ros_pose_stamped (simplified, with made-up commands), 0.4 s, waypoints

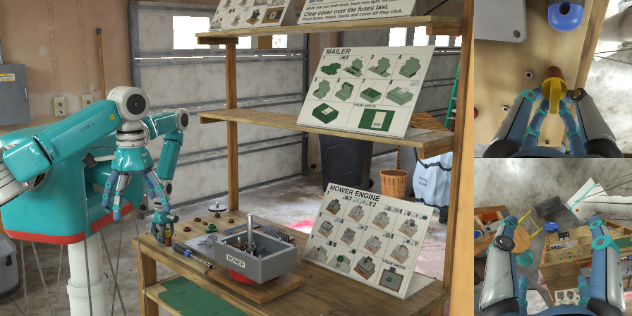R 388 -325 444, 0 1 -100, 0 100 1, 126, tips 0 -73 123, 72 0 123, 0 72 123, -72 0 123. L 38 447 29, -1 0 -100, 32 -95 0, 8, tips 0 11 123, 11 0 123, 0 -11 123, -11 0 123. Base. Camera 906 -1187 751, -31 93 -21, 95 32 -2
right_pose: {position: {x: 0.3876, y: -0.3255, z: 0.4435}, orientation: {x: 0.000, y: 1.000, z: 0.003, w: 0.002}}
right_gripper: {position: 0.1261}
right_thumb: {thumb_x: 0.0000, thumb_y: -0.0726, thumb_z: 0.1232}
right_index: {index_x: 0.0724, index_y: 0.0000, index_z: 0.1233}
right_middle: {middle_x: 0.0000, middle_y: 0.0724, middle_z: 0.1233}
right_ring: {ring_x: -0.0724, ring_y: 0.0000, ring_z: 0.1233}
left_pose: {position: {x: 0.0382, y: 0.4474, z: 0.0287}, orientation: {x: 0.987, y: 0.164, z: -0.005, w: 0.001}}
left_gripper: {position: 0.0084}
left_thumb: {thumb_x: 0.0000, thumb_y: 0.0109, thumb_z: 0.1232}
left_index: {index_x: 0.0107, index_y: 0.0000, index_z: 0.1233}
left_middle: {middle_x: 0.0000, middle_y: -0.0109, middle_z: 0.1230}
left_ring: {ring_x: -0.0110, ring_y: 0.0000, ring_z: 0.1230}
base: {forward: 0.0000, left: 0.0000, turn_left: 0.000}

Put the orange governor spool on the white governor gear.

right_pose: {position: {x: 0.3881, y: -0.3254, z: 0.4436}, orientation: {x: 0.001, y: 1.000, z: 0.000, w: 0.000}}
right_index: {index_x: 0.0723, index_y: 0.0000, index_z: 0.1233}
right_ring: {ring_x: -0.0723, ring_y: 0.0000, ring_z: 0.1233}
left_pose: {position: {x: 0.0305, y: 0.4751, z: 0.0893}, orientation: {x: 0.986, y: 0.168, z: 0.000, w: 0.001}}
left_gripper: {position: 0.0000}
left_thumb: {thumb_x: 0.0000, thumb_y: 0.0055, thumb_z: 0.1204}
left_index: {index_x: 0.0021, index_y: 0.0000, index_z: 0.1188}
left_middle: {middle_x: 0.0000, middle_y: -0.0027, middle_z: 0.1187}
left_ring: {ring_x: -0.0027, ring_y: 0.0000, ring_z: 0.1187}
base: {forward: 0.0003, left: 0.0001, turn_left: -0.001}
